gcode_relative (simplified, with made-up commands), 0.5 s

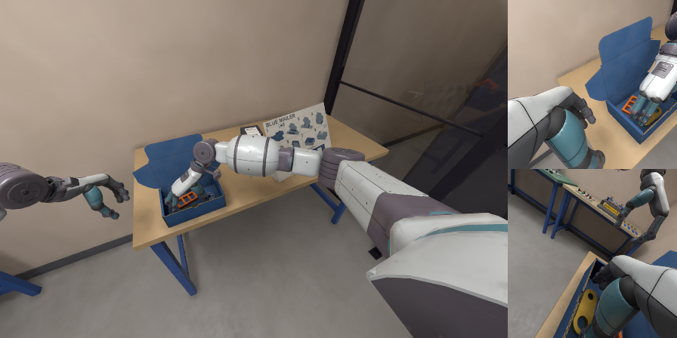R 651 5 52, 0 0 -100, -1 100 0, 108, tips 21 -5 154, 29 125 155, 6 119 155. L 653 221 162, -14 -23 -96, -97 24 8, 56, tips 21 -20 153, 30 -96 155, 6 -96 154. Base. Head -25 42. Camera 121 -35 663, 67 -31 -67, -42 -91 0

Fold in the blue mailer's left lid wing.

T1 G91 G1 X4.1 Y-15.1 Z3.5 A0.1 B0.2 C-3.2 S102.2
T1 M100 (thumb) 0.8 -3.2 -0.5
T1 M100 (middle) 0.5 -18.2 0.0
T2 G91 G1 X0.0 Y0.0 Z0.0 A0.0 B0.0 C0.0 S55.3
